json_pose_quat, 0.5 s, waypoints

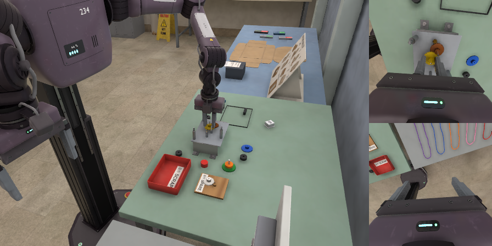R 417 -358 360, 0 0 -100, 0 -100 0, 110. L 431 281 75, 0 0 -100, 98 21 0, 24. Base. Camera 845 -512 711, -46 68 -58, 85 53 -5
{"right": {"position": [0.417, -0.358, 0.360], "rotation": [0.000, -1.000, 0.000, 0.001], "gripper": 0.110}, "left": {"position": [0.431, 0.281, 0.075], "rotation": [0.000, -0.627, -0.779, 0.000], "gripper": 0.024}, "base": [0.000, 0.000, 0.000]}

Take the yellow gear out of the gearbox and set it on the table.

{"right": {"rotation": [0.001, -1.000, 0.000, 0.002]}, "left": {"position": [0.432, 0.281, 0.076], "rotation": [-0.002, -0.627, -0.779, -0.001], "gripper": 0.002}}
